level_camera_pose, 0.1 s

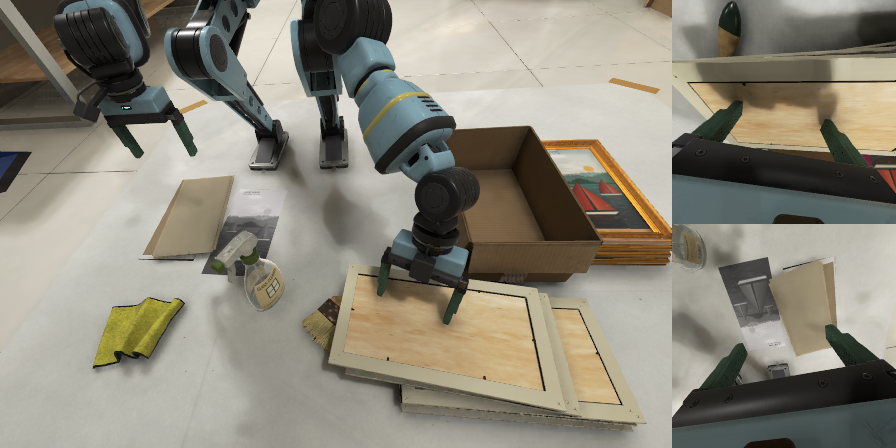R -385 341 520, 0 100 0, -100 0 6, 110. L 96 504 242, -19 92 -35, 88 0 -47, 110. Camera 604, -6 76 65, 100 8 0
R404585380500600500400500506110 L524626310481592465588500453110

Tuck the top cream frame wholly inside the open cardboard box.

L520627312479592467585501447110
